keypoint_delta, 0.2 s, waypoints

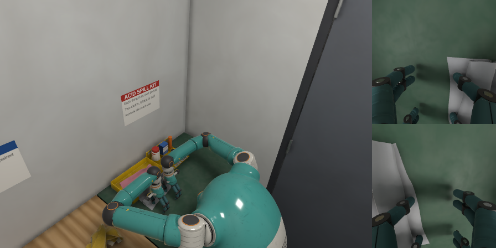R -48 1094 920, 10 99 -8, 79 -13 -60, 76, tips 0 -47 145, 12 46 147, -12 46 146. L -112 1094 830, 10 99 -10, -78 14 62, 75, tips 0 47 145, 12 -46 147, -12 -46 147. Base. Camera 1117, 2 55 84, 100 -3 0

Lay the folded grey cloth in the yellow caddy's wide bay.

R500502500499502500506498495t500499501i500500500m500501500 L499502499502503501508497496t500502500i500499500m500500500 B500500500
